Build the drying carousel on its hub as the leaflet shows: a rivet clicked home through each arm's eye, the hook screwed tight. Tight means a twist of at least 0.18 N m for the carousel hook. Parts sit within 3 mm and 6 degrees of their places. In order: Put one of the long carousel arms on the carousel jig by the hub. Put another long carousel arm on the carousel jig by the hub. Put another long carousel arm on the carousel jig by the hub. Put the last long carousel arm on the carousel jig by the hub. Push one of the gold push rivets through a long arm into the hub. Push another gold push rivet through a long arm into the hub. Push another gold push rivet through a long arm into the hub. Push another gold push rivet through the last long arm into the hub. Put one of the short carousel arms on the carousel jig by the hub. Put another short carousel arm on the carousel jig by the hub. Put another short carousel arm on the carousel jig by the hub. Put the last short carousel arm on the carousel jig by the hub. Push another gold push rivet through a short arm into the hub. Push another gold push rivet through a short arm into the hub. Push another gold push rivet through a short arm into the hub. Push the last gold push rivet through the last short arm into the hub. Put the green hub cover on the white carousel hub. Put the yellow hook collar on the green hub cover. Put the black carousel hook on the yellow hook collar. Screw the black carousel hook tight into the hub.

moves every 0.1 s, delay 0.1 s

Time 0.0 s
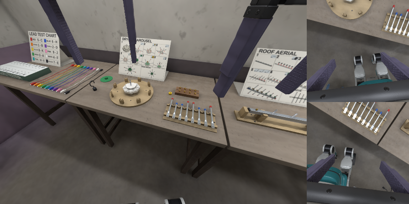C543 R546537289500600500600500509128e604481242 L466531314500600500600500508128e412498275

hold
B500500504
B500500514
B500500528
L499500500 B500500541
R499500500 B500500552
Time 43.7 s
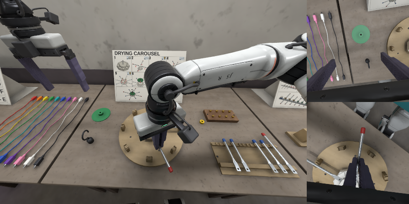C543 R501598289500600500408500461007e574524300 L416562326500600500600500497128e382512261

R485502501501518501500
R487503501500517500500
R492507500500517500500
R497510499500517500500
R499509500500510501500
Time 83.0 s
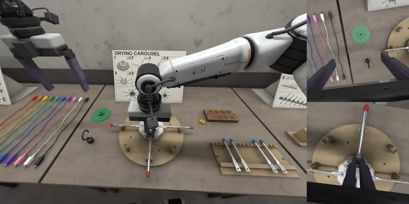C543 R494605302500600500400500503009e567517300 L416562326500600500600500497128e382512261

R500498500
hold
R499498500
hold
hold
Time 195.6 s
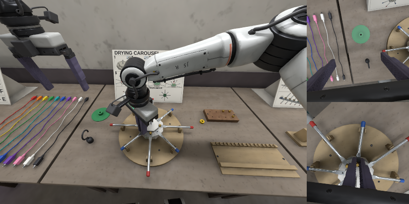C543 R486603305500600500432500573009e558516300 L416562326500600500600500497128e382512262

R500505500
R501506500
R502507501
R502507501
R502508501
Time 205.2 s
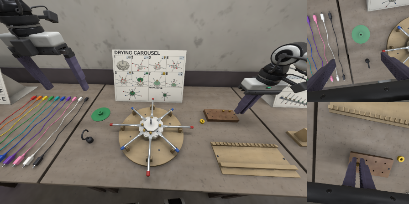C543 R600598330500600500400500498009e627531260 L416561326500600500600500497128e382512261

R472491493500491500500
R467496492500491500500
R463499490500491500500
R460499488500491500500
R458499489499491501500e491491513
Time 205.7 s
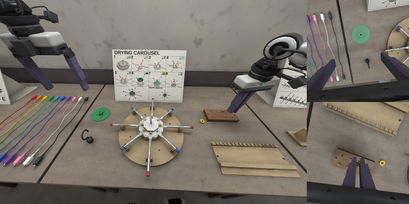C543 R585593326501600501402501480009e625529263 L416561326500600500600500497128e382512261

R457500489499490501500e489489515
R456499487500490501500
R454499486500491500500
R454499486500491500500
R454500487500491501500
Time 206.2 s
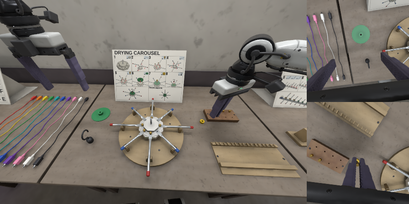C543 R561593319501600500407501463009e619524272 L416561326500600500600500497128e382512262

R454500488500491501500
R454500489499491501500e473488523
R454500488499490501500
R455499487500491501500
R458500487500491501500
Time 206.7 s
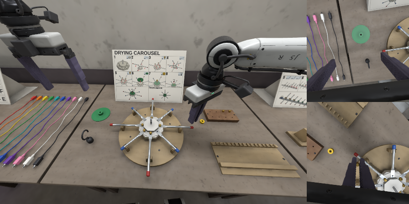C543 R535593312501600500415500447009e604519284 L416562326500600500600500497128e382512261

R461502489500491500500
R463503491500491501500
R465502492500491501500
R468502493500494501500
R470503495e472496509
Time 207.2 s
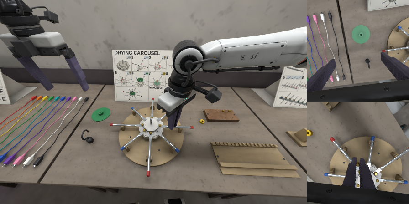C543 R516593306500600500425500434009e587517294 L416562326500600500600500497128e382512261

R477507499
R484511503
R492510503
R498507501
R501505500
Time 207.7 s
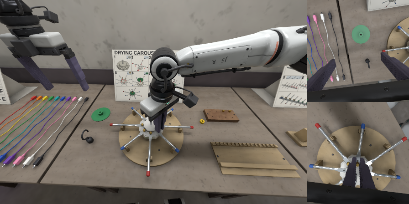C543 R503597305500600500427500432009e576517298 L416561326500600500600500497128e382512261

R501503500
hold
R500501500
hold
R500500500
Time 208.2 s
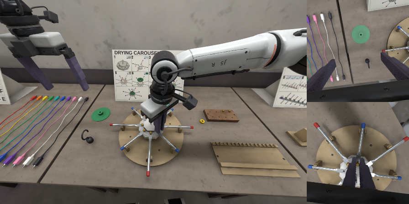C543 R503599305500600500427500432009e577518298 L416561326500600500600500497128e382512261

hold
R499500501
R499502501
R499503500
R499503499
R500502499
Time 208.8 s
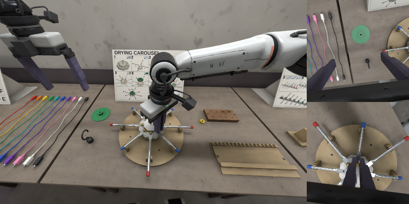C543 R503600305500600500427500432009e576518298 L416561326500600500600500497128e382512261

hold
R500501500
hold
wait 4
R500501501
R500502500
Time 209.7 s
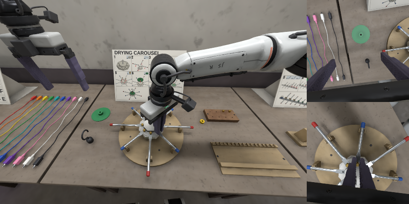C543 R503600305500600500427500432009e576519298 L416561326500600500600500497128e382512261

R500503499
R500503499
R500503500
R500504500
R500505500
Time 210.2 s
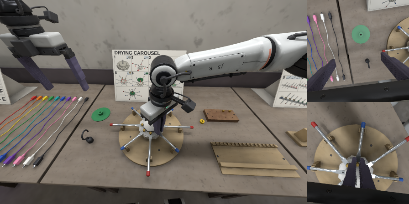C543 R503601305500600500427500432009e576519299 L416561326500600500600500497128e382512262

R500505499
R500505499
R500500500
R500499500
hold
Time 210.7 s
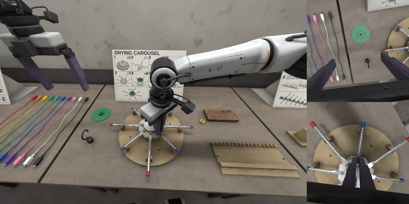C543 R503602305500600500427500432009e576520299 L416561326500600500600500497128e382512261

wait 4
R500501500
R499502500
R499504500
R499505500
R499506500
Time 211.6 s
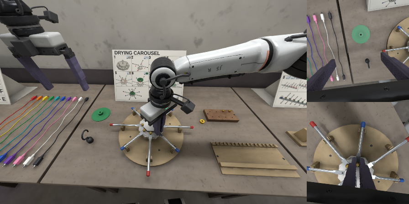C543 R503602305500600500427500432009e576520299 L416561326500600500600500497128e382512262

R500507499
R500507499
R500507500
R500506500
R500506500
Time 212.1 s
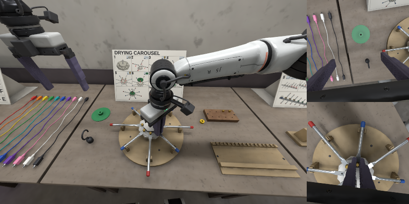C543 R502604305500600500427500432009e576520299 L416561326500600500600500497128e382512262

R500506500
R501507500
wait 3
R500505500
R500503500
R499501500
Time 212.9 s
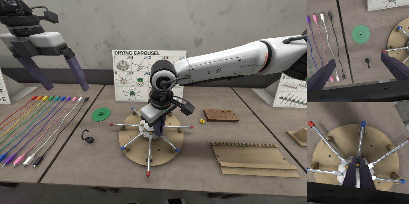C543 R502604305499600500427500432009e576521299 L416561326500600500600500497128e382512262

R499499500
R499498500
hold
R500498500
hold
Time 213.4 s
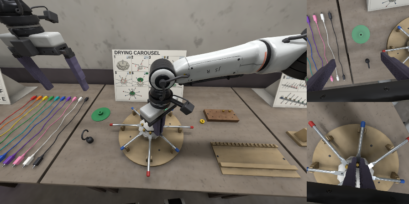C543 R502603305500600500427500432009e575520299 L416561326500600500600500497128e382512261

hold
hold
R500499500500500500515
R500499500500500500509
hold
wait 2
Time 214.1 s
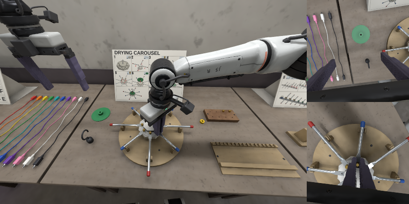C543 R502603305500600500427500432009e576520299 L416561326500600500600500497128e382512261

hold
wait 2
R500497500
R500494499
R501489499
R502486498
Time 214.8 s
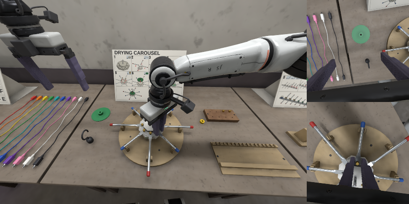C543 R502601305500600500427500432018e576520299 L416561326500600500600500497128e382512261

R506484497
R511485496
R519490499500498500500
R527495504500495500500
R531498507500493499500
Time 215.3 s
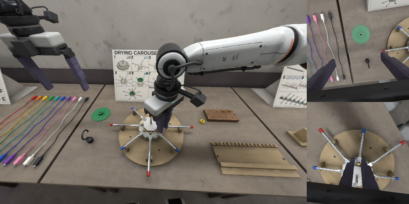C543 R507594304499600500428500431018e582517296 L416561326500600500600500497128e382512261

R533499507500493499500
R535500509500492500500
R537501511500492500500e530505484
R539502514500492499500
R540501516500492499500
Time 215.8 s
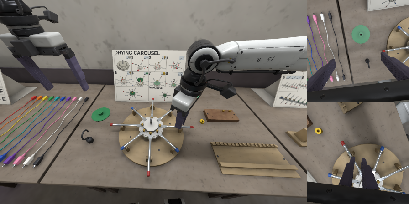C543 R526594309499600500438500421018e598520289 L416561326500600500600500497128e382512261

R542502516499492499500
R543502516500492500500
R545501517500492500500
R545500519500492499500
R545500519500492499500e516505482
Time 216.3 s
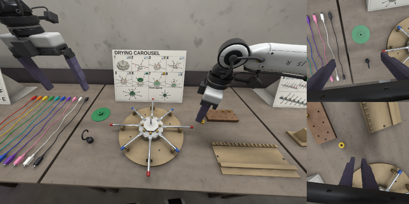C543 R549594318499600500451500413018e613526278 L416562326500600500600500497128e382512261

R545501518500492499500e515504483
R545501517501492499500
R543503517501492499500
R542503517500492500500
R541502517500491500500
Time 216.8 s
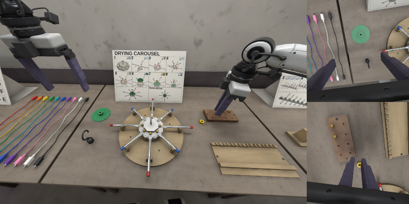C543 R571596327500600500464500407018e621530269 L416562326500600500600500497128e382512262

R538502517500491499500
R535501516500492499500
R534502516501492499500
R532504515501492499500
R526509512500492500500
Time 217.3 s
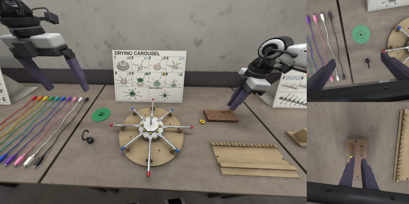C543 R592597336499600499479499402018e623532267 L416562326500600500600500497128e382512261

R518514508500492500500
R509519504501492499500
R502520501501493499500e500502500
R500517500500495500500
R499512500
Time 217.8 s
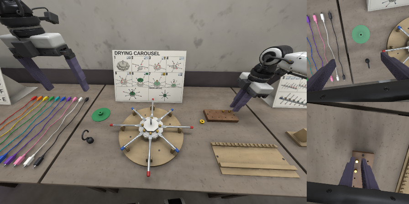C543 R602605341500600500495500400018e623534268 L416562326500600500600500497128e382512261

R499509500
R500506500
R500503501
hold
hold
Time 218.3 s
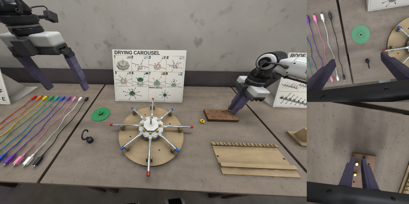C543 R602609341499600500497500400018e623535269 L416561326500600500600500497128e382512261

hold
R500502501
R500504501
R500504501
hold
hold
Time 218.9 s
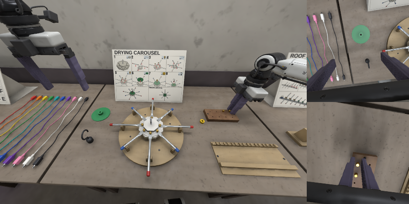C543 R602610341499600500497500400018e622535269 L416561326500600500600500497128e382512261

hold
R500500499500500500482
hold
hold
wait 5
R500497500
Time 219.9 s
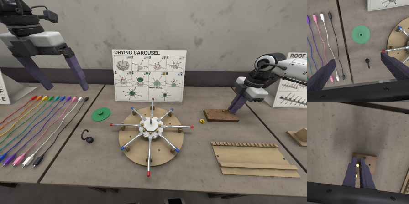C543 R602610341499600500497500400009e623535269 L416561326500600500600500497128e382512261

R500494500
R500491500
R500489500
R500487500
R500485500
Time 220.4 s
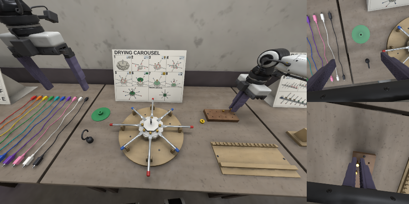C543 R602606341499600500497500400009e623534269 L416561326500600500600500497128e382512261

R499483500500497500500
R498481500500493499500
R494479499500491499500
R488479498500491500500
R479485496500491500500
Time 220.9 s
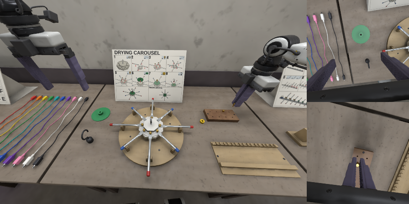C543 R600595341500600500507500400009e622532268 L416561326500600500600500497128e382512261

R471493495500492500500
R467498494499492500500
R464500494499491501500e494494508
R461500493500491501500
R459500491500492500500
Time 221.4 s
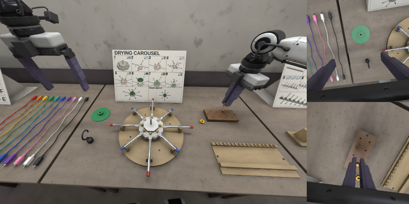C543 R583593338500600500524500403009e620530271 L416562326500600500600500497128e382512261

R457501493500492500500
R455500495500491501500
R455500493500491501500
R455500491500491500500e482492516
R454499491500492500500
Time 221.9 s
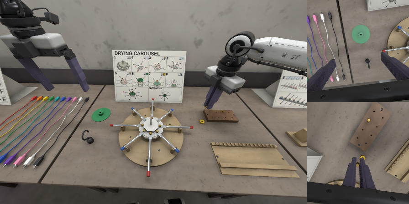C543 R559593333500600500539500408009e613528279 L416562326500600500600500497128e382512261

R453499491499492501500
R454500491499491501500
R455501492500491501500
R457501492500491501500
R459500492500492500500e473494515
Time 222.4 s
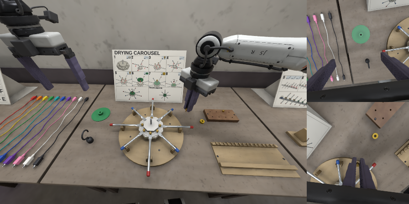C543 R534593328500600500554500416009e600524289 L416561326500600500600500497128e382512261

R462500493500492500500e473494513
R464500494500491501500e475496511
R466500494500491501500
R467500495500493500500
R471501496500496500500
